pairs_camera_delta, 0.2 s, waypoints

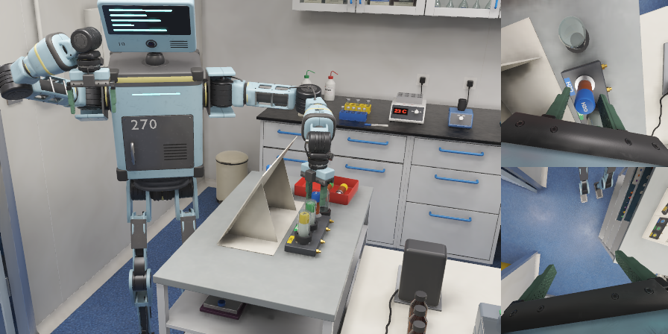R -481 -178 1581, -1 93 36, 99 -5 16, 110. L 224 110 1774, -2 93 37, 66 29 -70, 51. Base. Camera 840, 1 -93 -36

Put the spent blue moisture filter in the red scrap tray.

R: position x=+0 y=+0 z=+0 | L: position x=+0 y=+1 z=+0 grip=-30 | base forward=+0 left=+0 turn_left=+0.0
